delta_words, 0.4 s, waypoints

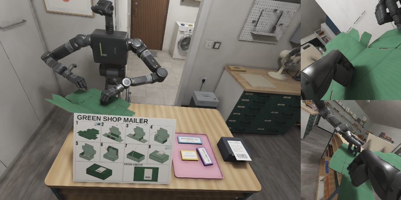R -419 669 944, 46 88 -11, 79 -46 -41, 0, tips 21 44 80, 18 47 124, 6 44 74, -10 40 66, -22 39 59. L -270 692 818, -40 82 -41, 58 58 58, 0, tips 21 -44 81, 17 -47 124, 6 -44 74, -10 -40 67, -22 -38 59. Base. Camera 1564, 6 61 79, 99 -10 0

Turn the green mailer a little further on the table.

R left 27 down 29 away 37 ccw 1t500500500i500501501m500499500r500500500l500500500 L right 1 down 5 away 1 tipaway 1 cw 1 tipright 1t499500500i502511496m500500500r500500501l500500500 B499500500
